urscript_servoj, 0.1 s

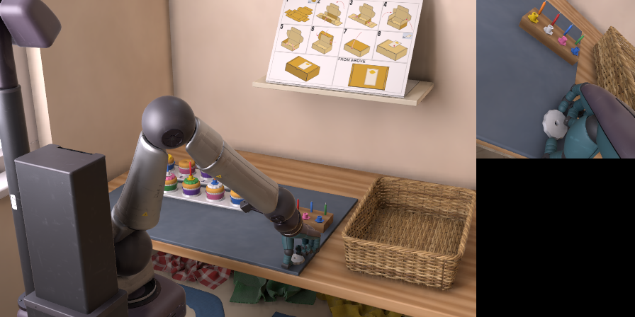R joints 98 25 53 121 22 18 -67, 381 -260 6, 0 0 -100, 100 -7 0, 27, tips 16 17 107, 16 75 107, 6 44 74, -10 41 66, -21 39 60. Torso joints 521. Camera -892 -821 830, 81 46 -37, 49 -87 -2
servoj([1.7026, 0.4421, 0.9233, 2.1107, 0.3785, 0.3159, -1.1714])
rq_move(183)
set_thumb([0.016, 0.017, 0.107])
set_index([0.016, 0.075, 0.107])
set_middle([0.006, 0.044, 0.074])
set_ring([-0.010, 0.041, 0.066])
set_little([-0.021, 0.039, 0.060])
set_torso([0.521])

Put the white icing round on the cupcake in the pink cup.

servoj([1.7018, 0.4475, 0.9238, 2.1128, 0.3784, 0.3108, -1.1734])
rq_move(202)
set_thumb([0.017, 0.023, 0.106])
set_index([0.017, 0.071, 0.107])
